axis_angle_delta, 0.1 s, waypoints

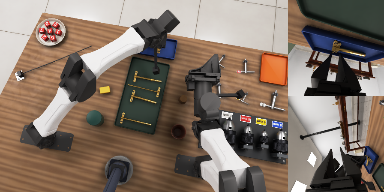R 423 -254 177, 99 15 -3, -4 3 -100, 24. L 513 -52 30, 55 -6 -83, 0 100 -7, 22. Camera 92 -77 943, 21 4 -98, 19 -98 0

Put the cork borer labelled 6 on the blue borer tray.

right rotation: -0.04 0.07 1.00 0.2; gripper: 2.3
left position: -0.6 0.5 1.8; rotation: 0.65 0.76 0.00 0.9; gripper: 2.1
